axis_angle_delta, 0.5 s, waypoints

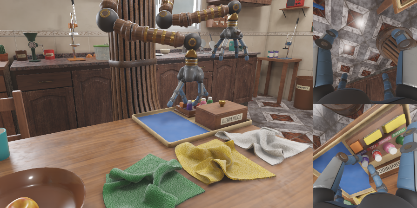R 575 -247 77, 0 0 -100, 100 -6 0, 30, tips 0 -24 179, 140 0 163, 1 25 179, -145 0 159. L 539 222 259, 0 0 -100, 0 -100 0, 195, tips 0 110 179, 110 0 179, 0 -110 179, -110 0 179. Base. Camera 1151 -1104 389, -65 70 -30, 73 68 0

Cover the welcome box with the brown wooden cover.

right position: 0.0 0.0 0.7; gripper: 3.0; thumb: 0.0 0.0 0.0; index: 0.5 0.0 -0.4; middle: 0.0 0.1 0.0; ring: -0.2 0.0 -0.2
left position: 0.0 0.0 0.0; rotation: -0.42 -0.88 -0.23 0.1
